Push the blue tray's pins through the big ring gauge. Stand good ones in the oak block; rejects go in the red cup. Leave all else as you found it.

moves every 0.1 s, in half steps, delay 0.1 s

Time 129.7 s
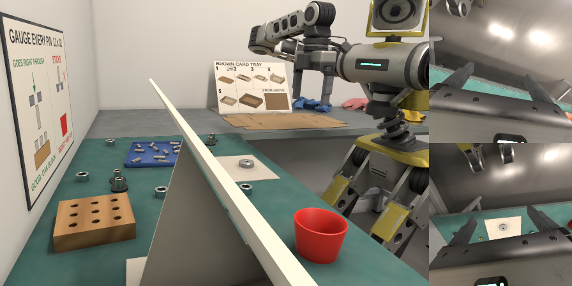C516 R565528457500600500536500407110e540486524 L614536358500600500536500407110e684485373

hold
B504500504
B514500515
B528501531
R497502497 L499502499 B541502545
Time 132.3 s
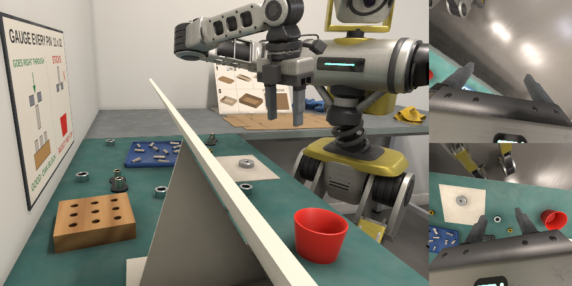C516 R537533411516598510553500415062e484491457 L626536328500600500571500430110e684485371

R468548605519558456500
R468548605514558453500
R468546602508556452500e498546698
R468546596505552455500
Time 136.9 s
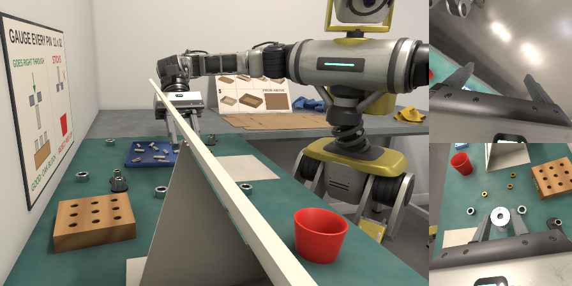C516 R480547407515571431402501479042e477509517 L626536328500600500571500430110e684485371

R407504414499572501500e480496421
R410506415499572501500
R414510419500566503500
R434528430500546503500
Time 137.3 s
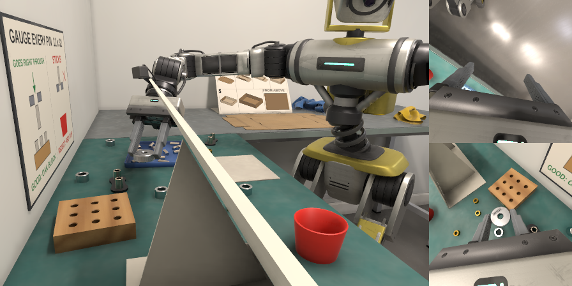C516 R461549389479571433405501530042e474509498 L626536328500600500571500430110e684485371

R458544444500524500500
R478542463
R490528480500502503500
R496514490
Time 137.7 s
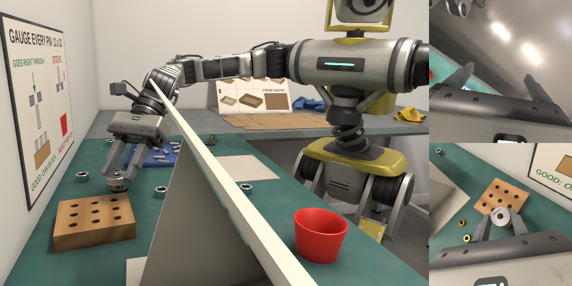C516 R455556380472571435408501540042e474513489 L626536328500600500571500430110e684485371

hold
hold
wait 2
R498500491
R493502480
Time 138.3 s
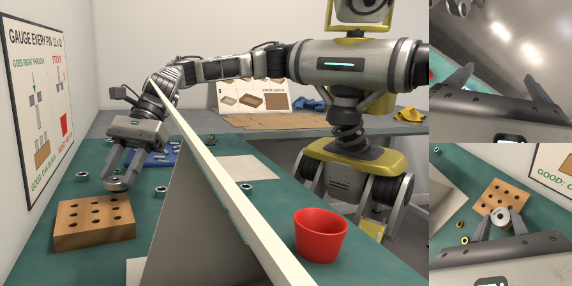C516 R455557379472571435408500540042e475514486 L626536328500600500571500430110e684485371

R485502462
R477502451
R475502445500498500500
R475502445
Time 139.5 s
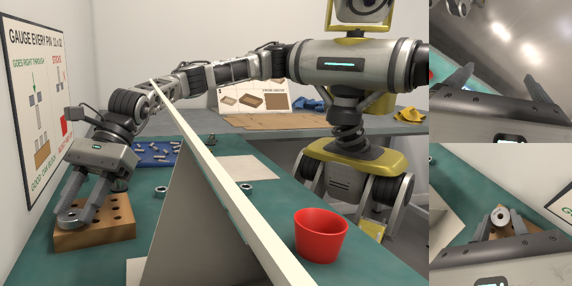C516 R445563357472571435408500539042e483517460 L626536328500600500571500430110e684485371

hold
hold
hold
R500500500500500500514
R500500500500500500510
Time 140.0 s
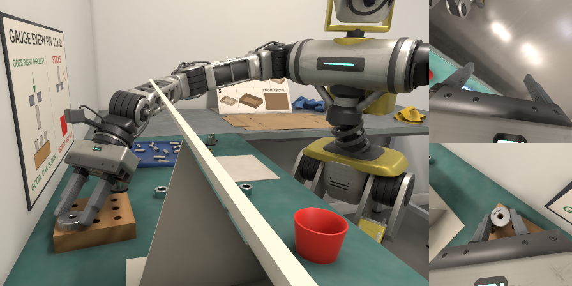C516 R445563356472571435408500539042e483517460 L626536328500600500571500430110e684485371

hold
hold
R500500500
R500490500504500499500
R500476503510502496500
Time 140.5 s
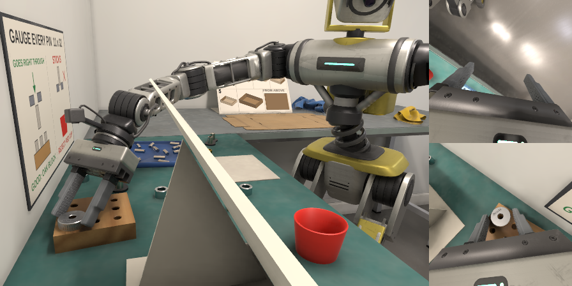C516 R445563356472571435408500539052e483516460 L626536328500600500571500430110e684485371

R502452509517506492500
R504438523525508489466
R514450560528508486500
R525472599529508485500
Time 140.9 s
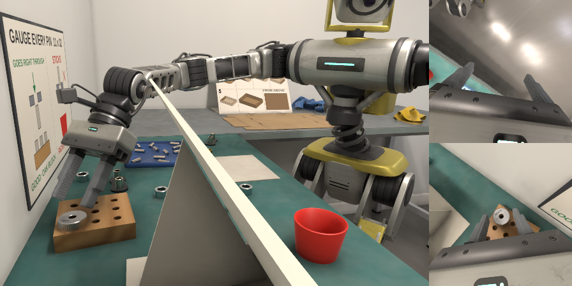C516 R445554359474579445409500542044e484510457 L626536328500600500571500430110e684485371

R526486622528508486500e462470586
R528490623526506487500
R526494625528506486500
R526494625526508484500
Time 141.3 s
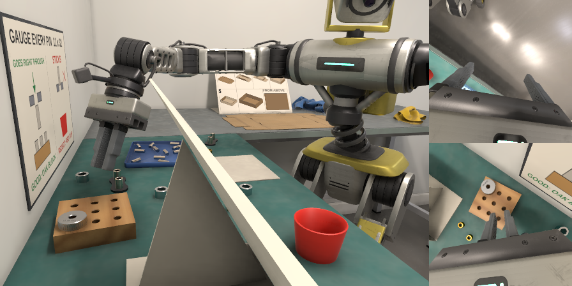C516 R450550382480591463412500547018e477503473 L626536328500600500571500430110e684485371

R529496625526508484500
R529498625528508483500
R528500623529508482500
R528502623528508480500
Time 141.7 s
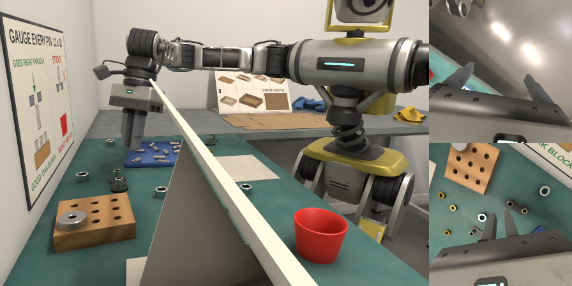C516 R457548412490598485415500553018e474501493 L626536328500600500571500430110e684485371

R528504623528508480500
R528506623529508479500
R528508623531510478500
R528510623531510478500
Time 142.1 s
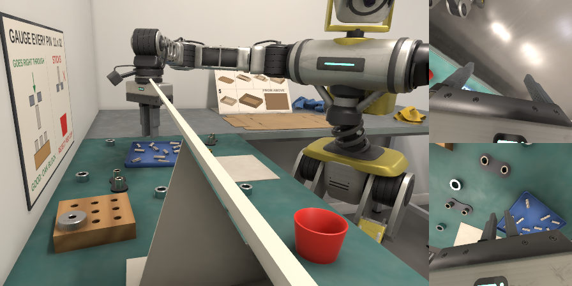C516 R463549438504600505418500558018e475501507 L626536328500600500571500430110e684485371

R528512623531510478500
R529514622531510475500
R528516620531510475500e518502559
R525520615528508477500
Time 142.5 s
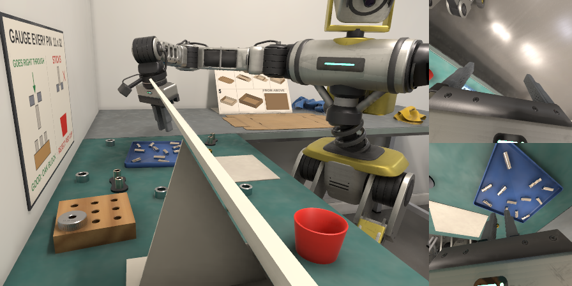C516 R469551464522594526423500564018e478502520 L626536328500600500571500430110e684484371

R518536586521506481500
R513554556513504488500
R504550526506502495500
R502536509
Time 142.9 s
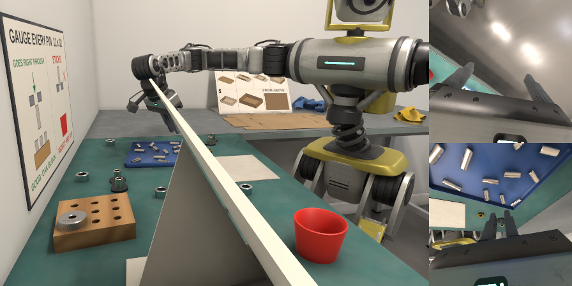C516 R472560480533587537426500567018e481504526 L626536328500600500571500430110e684484371

R500518500
hold
hold
hold
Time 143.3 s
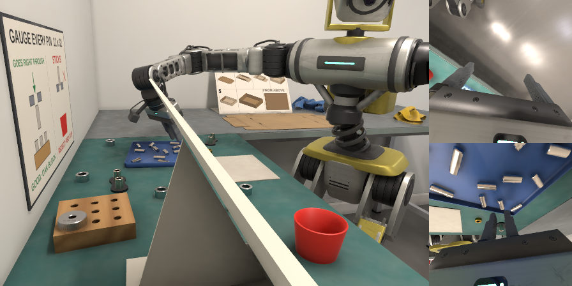C516 R472563480533587537426500567018e481505526 L626536328500600500571500430110e684484371

R497508500
R494516500
R493526501501502499500
R493532501
R494528500
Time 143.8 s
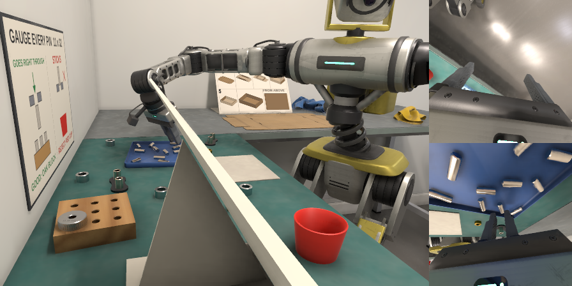C516 R471566480534586537426500567018e481505525 L626536328500600500571500430110e684484371

R497520500
R500510500
hold
hold
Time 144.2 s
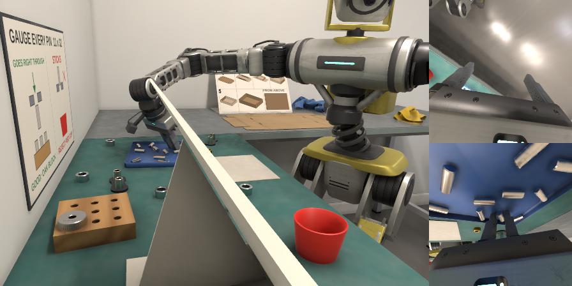C516 R470571480534586537426500567018e480507524 L626536328500600500571500430110e684484371

R500500500500500500482
hold
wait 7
R501500501
hold
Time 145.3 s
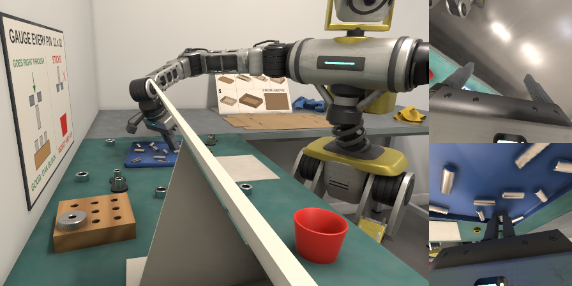C516 R470571480534586537426500567011e480507524 L626536328500600500571500430110e684484371

hold
hold
R500486500497500503500
R500470497494498505500
R499442496490496509500
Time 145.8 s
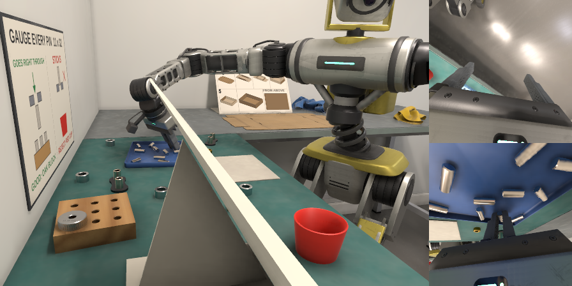C516 R471569480533587536426500567011e481506526 L626536328500600500571500430110e684484371

R498420489484496515500
R492410459476494521500
R486414424470492524500
R479442396470490524500
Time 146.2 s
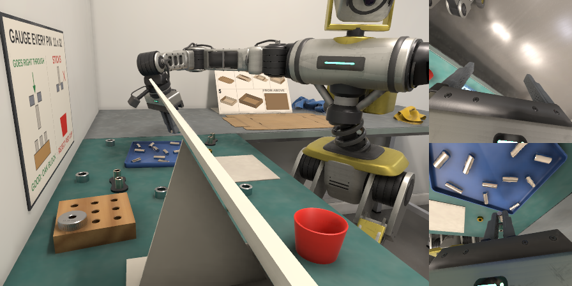C516 R470554476522594526424500565011e483503530 L626536329500600500571500430110e684484371

R475472380472492523500e473486443 Le499500501
R471488372471492521500e474488435
R471488372471492521500e478492437 Le503508500
R474492373471492521500e481496434
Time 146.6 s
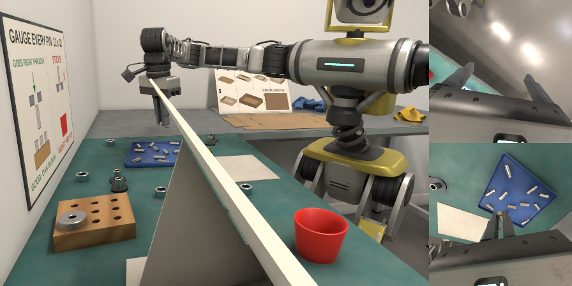C516 R464545448503600503419500559011e477499515 L626536328500600500571500430110e684484371

R473494371469492522500e485500438
R471494372466492522500e489504443
R473496374465492524500e492506443
R473498374463492522500e494506446
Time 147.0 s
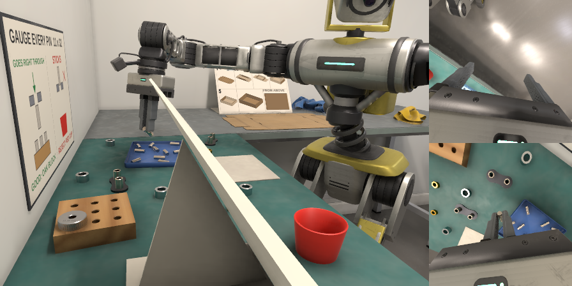C516 R458543421487597480416500554011e474500501 L626536328500600500571500430110e684485371

R473498374463492522500e496512445
R474500375462490524500
R474502375459490523500
R472504377458490522500
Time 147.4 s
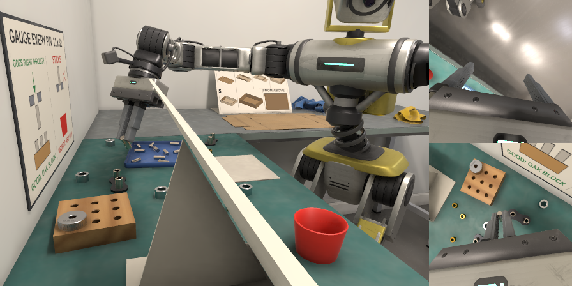C516 R453543394475585454412500548011e474503489 L626536328500600500571500430110e684485371

R472504377458490522500
R472506377458490522500
R473512384459492521500
R480538413468494515500
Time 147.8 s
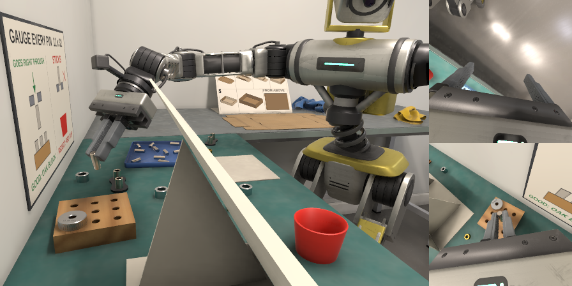C516 R447543368468563430409500542011e476511476 L626536328500600500571500430110e684485371

R486560445477496510500
R491558475
R496542493
R499522501
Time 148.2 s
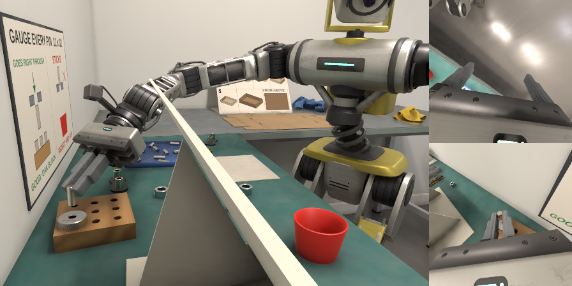C516 R445553357466551421408500540011e479519471 L626536328500600500571500430110e684485371

hold
hold
R500502500500498500500
R500502500
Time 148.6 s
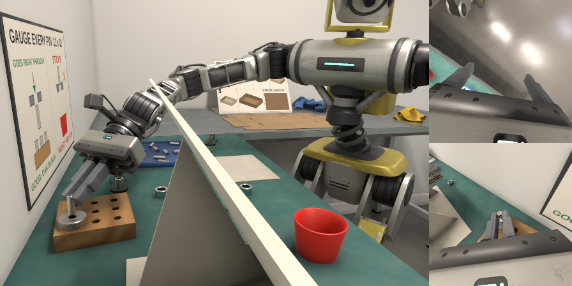C516 R445555357466551421408500540011e479520471 L626536328500600500571500430110e684485371

hold
hold
R500502500
R497506500
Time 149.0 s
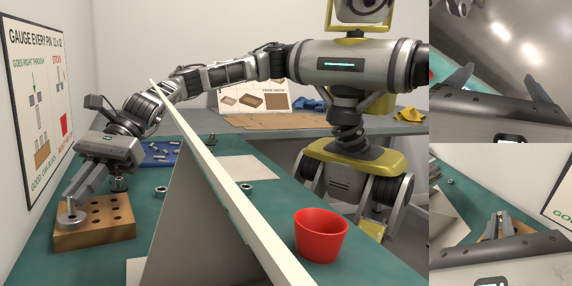C516 R445555357467551421408500539011e479520471 L626536328500600500571500430110e684485371

R497510500
R500510500e500498497
R501510499
R500512500
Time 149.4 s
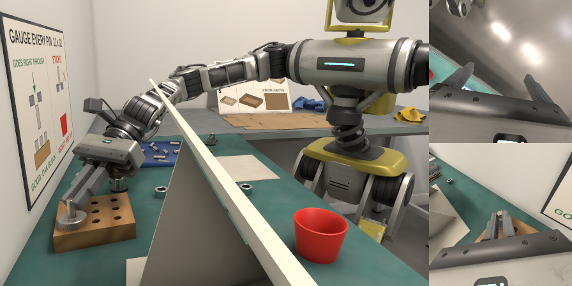C516 R445557357467551421408500539011e479520470 L626536328500600500571500430110e684485371

R499516501
R499520501
R499502499500500500500
hold
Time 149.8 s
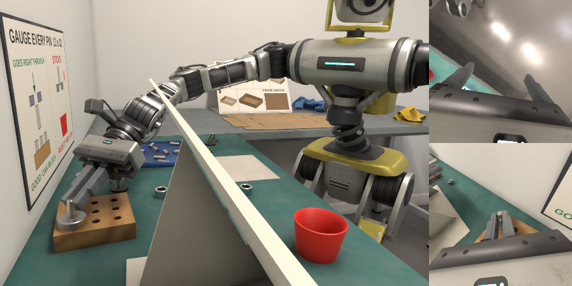C516 R445557357466549420408500539011e480520471 L626536329500600500571500430110e684485371

hold
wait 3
R500500500
R500488500501498499500
R503474500506498497500
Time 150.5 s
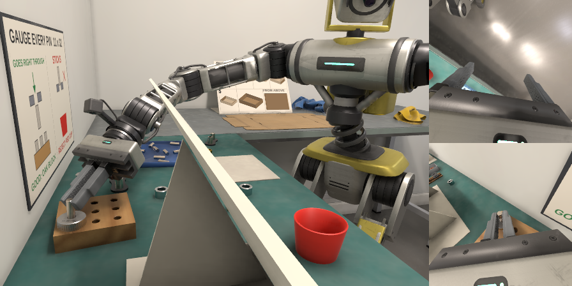C516 R445557357467549420408500539011e480520471 L626536328500600500571500430110e684485371

R520452504510494496500
R545442511514488495500
R580456520516484494500
R612478528516482494500
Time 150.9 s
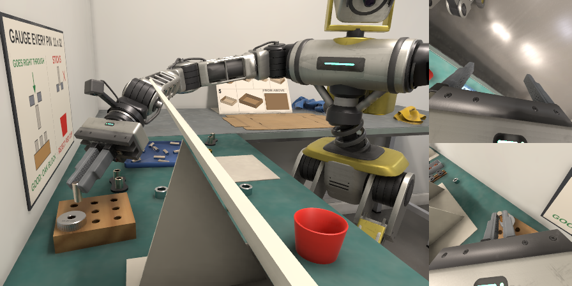C516 R451547358473557422406500533011e477512473 L626536328500600500571500430110e684485371

R627490531517482495500e492480524
R632490530517482495500e495478510
R632492521517484495500e499478496
R632494513517486495500
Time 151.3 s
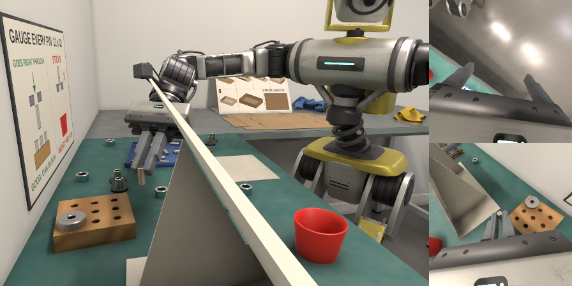C516 R478544365485567427402500520011e476508476 L626536328500600500571500430110e684485371

R636496499519488497500
R635496486519492497500
R632498473519496497500
R626500464519500497500
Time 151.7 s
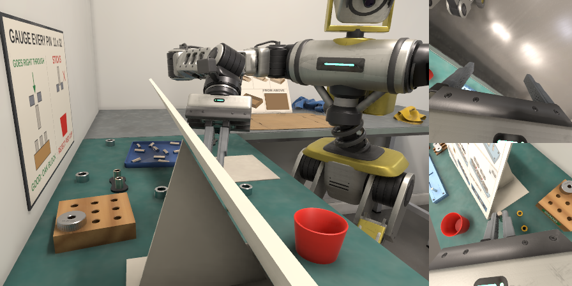C516 R507544364492576436401500513011e481505461 L626536328500600500571500430110e684485370

R625500457517502498500e564478394
R621504455517502498500e576478399
R604514460514502498500
R581524467511502498500
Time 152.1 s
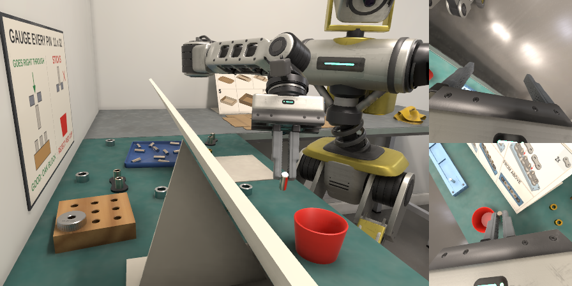C516 R530544356492584446401500514011e492501444 L626536328500600500571500430110e684485370

R548528481507500499500
R517528492
R501518499
hold
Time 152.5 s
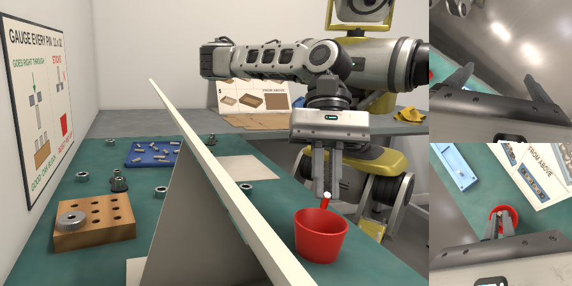C516 R542550352493587451401500515011e502503435 L626536328500600500571500430110e684485371

hold
R500510503
R498522504
R500536503
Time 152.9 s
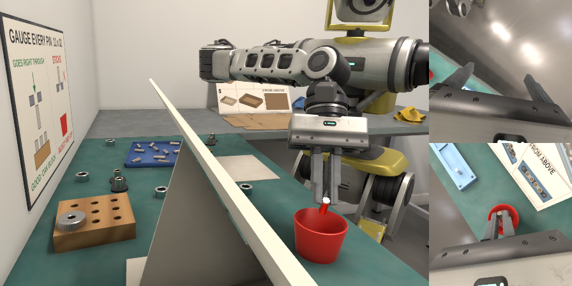C516 R542553352493587451401500515011e501505436 L626536328500600500571500430110e684485371

R500544503
R501550501
R500548500
R500538500
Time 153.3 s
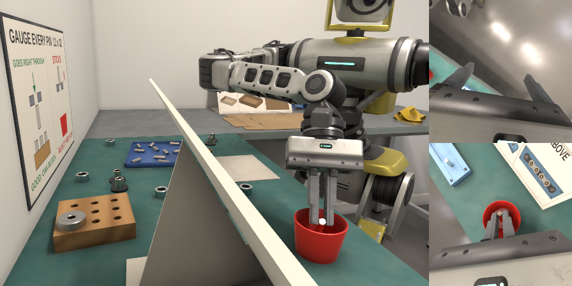C516 R542563352493587451401500515011e502510436 L626536328500600500571500430110e684485371

R500526500
hold
R500504500
hold
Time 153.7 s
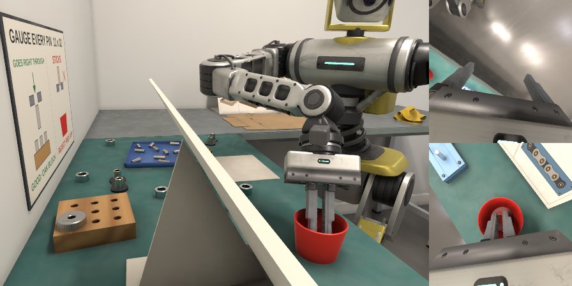C516 R542566352493587451401500515011e502512436 L626536328500600500571500430110e684485371

hold
hold
hold
R499500499
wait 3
R500500500500500500514
R500500500500500500508
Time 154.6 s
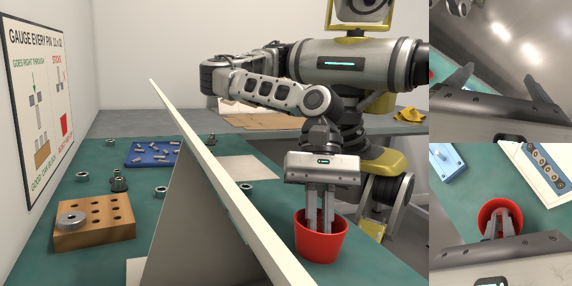C516 R542566352493587451401500515013e502512436 L626536328500600500571500430110e684485371

hold
hold
R500494500501502499500
R500482500504504499500
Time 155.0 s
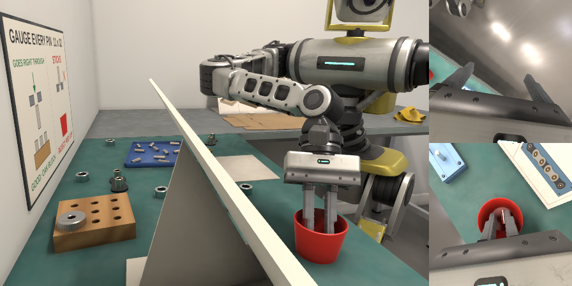C516 R542566352493587451401500515019e502512436 L626536328500600500571500430110e684485371

R499462501507506499500
R497438506514512498500
R484430528520516495500
R466442563524520494500
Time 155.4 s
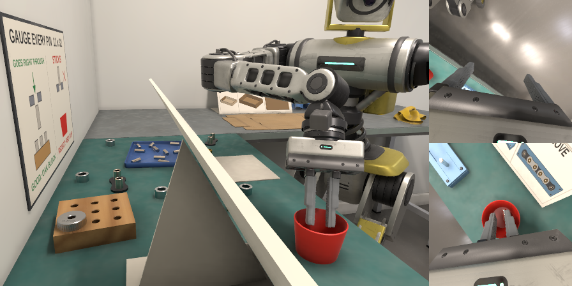C516 R541558352491590456402500520019e503507434 L626536328500600500571500430110e684485371

R448462592526520493500
R441480605523518493500
R438492607520518493500
R438496610520518493500
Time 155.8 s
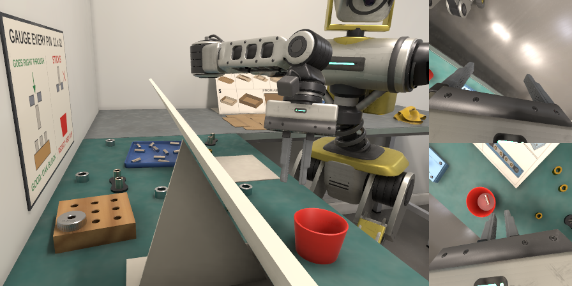C516 R532549370491596473406500533019e494502442 L626536328500600500571500430110e684485371

R438496610522518491500
R438498610522518491500
R436500609520518490500
R438502610522518488500
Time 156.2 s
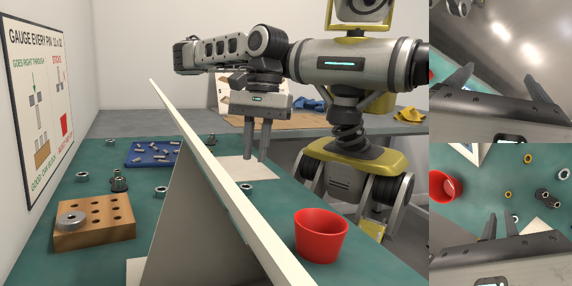C516 R517548396495599490412500547019e480502464 L626536328500600500571500430110e684485371

R438502610523520487500
R439504609522520486500
R438508607522520486500e481500601
R438508610522520486500
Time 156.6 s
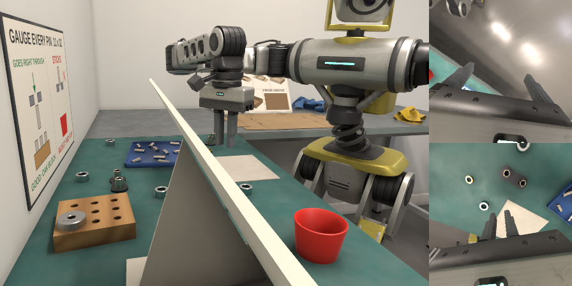C516 R504548419505600505419501559019e474503485 L626536328500600500571500430110e684485371

R436508609521520484500
R438510607521522481500
R438512607521522481500
R439512606519522480500
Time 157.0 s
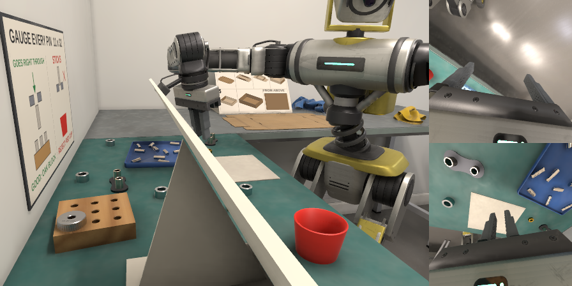C516 R490550442519596518430501571019e475504506 L626536328500600500571500430110e684485371

R438514604519522480500
R438514604518522478500
R449526589514518482500
R464546562509512489500
